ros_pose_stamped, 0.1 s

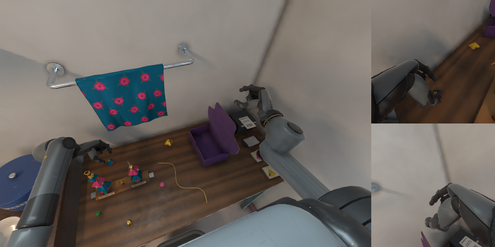R 483 -381 1132, 85 32 -43, 50 -75 43, 19, tips 17 22 123, 26 71 125, 6 44 75, -13 41 67. L 587 221 852, -22 -28 -93, -91 41 9, 23, tips 17 -20 124, 26 -74 125, 6 -44 75, -13 -40 66. Base. Camera 124 -26 1493, 62 -22 -75, -33 -94 0
right_pose: {position: {x: 0.4834, y: -0.3809, z: 1.1322}, orientation: {x: 0.768, y: 0.353, z: 0.533, w: 0.038}}
right_gripper: {position: 0.0191}
right_thumb: {thumb_x: 0.0165, thumb_y: 0.0217, thumb_z: 0.1234}
right_index: {index_x: 0.0257, index_y: 0.0710, index_z: 0.1250}
right_middle: {middle_x: 0.0056, middle_y: 0.0437, middle_z: 0.0749}
right_ring: {ring_x: -0.0131, ring_y: 0.0406, ring_z: 0.0667}
left_pose: {position: {x: 0.5875, y: 0.2206, z: 0.8518}, orientation: {x: 0.538, y: -0.823, z: 0.060, w: 0.171}}
left_gripper: {position: 0.0228}
left_thumb: {thumb_x: 0.0168, thumb_y: -0.0195, thumb_z: 0.1239}
left_index: {index_x: 0.0260, index_y: -0.0738, index_z: 0.1253}
left_middle: {middle_x: 0.0056, middle_y: -0.0439, middle_z: 0.0747}
left_ring: {ring_x: -0.0131, ring_y: -0.0399, ring_z: 0.0663}
base: {forward: 0.0000, left: 0.0000, turn_left: 0.000}

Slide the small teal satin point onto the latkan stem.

right_pose: {position: {x: 0.4834, y: -0.3808, z: 1.1322}, orientation: {x: 0.768, y: 0.353, z: 0.533, w: 0.038}}
right_gripper: {position: 0.0193}
right_thumb: {thumb_x: 0.0166, thumb_y: 0.0218, thumb_z: 0.1234}
right_index: {index_x: 0.0258, index_y: 0.0707, index_z: 0.1250}
right_middle: {middle_x: 0.0056, middle_y: 0.0438, middle_z: 0.0744}
right_ring: {ring_x: -0.0132, ring_y: 0.0408, ring_z: 0.0662}
left_pose: {position: {x: 0.6071, y: 0.2347, z: 0.8364}, orientation: {x: 0.492, y: -0.856, z: 0.043, w: 0.152}}
left_gripper: {position: 0.0256}
left_thumb: {thumb_x: 0.0168, thumb_y: -0.0173, thumb_z: 0.1238}
left_index: {index_x: 0.0265, index_y: -0.0751, index_z: 0.1252}
left_middle: {middle_x: 0.0056, middle_y: -0.0439, middle_z: 0.0748}
left_ring: {ring_x: -0.0133, ring_y: -0.0399, ring_z: 0.0664}
base: {forward: 0.0001, left: 0.0000, turn_left: 0.000}
